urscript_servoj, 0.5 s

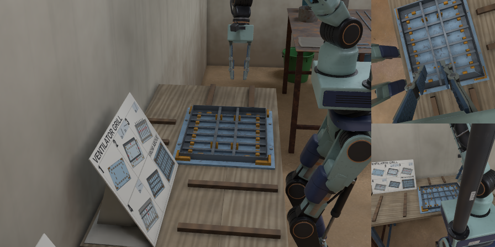R joints -31 38 -68 126 -124 -69 18, 374 -59 199, 0 36 -93, 100 0 0, 35. Torso joints 405. Base. Camera 334 1696 860, 12 -89 -45, -99 -13 -2
servoj([-0.5409, 0.6548, -1.1880, 2.1958, -2.1564, -1.2103, 0.3140])
rq_move(191)
set_torso([0.405])
set_base([0.000, 0.000, 0.0000])

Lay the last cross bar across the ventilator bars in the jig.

servoj([-0.5064, 0.6367, -1.2207, 2.1490, -2.2160, -1.2601, 0.3221])
set_base([0.000, 0.000, -0.0002])
